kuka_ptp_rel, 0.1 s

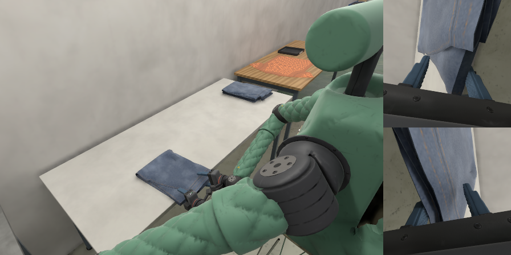R joints 48 40 -106 118 -34 -78 18, 595 -65 22, 93 13 -35, 35 0 94, 55. L joints 52 41 -111 119 -34 -78 21, 595 86 21, 93 -14 -34, -35 0 -94, 60. Torso joints 829. Base. Camera 14 599 955, 57 -60 -56, -74 -67 -5

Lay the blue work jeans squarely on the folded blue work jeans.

R: PTP_REL {A1 -0.08, A2 -0.04, A3 0.00, A4 -0.10, A5 -0.06, A6 0.03, A7 0.04}
R: GRIP(53.0)
L: PTP_REL {A1 -0.09, A2 -0.02, A3 0.00, A4 -0.11, A5 -0.05, A6 0.06, A7 0.07}
L: GRIP(55.4)
